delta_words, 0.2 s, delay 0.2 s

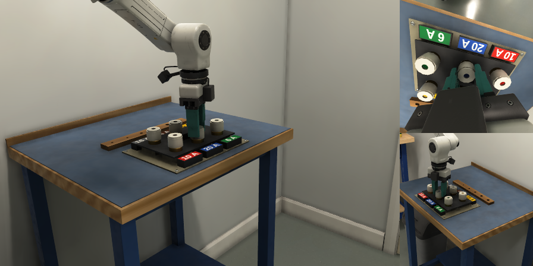R -19 315 947, 0 100 0, -31 0 -95, 35. Base. Camera 373, -1 32 95, 100 3 0

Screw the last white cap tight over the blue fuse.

R near 1 cw 1 open 12 B500500500
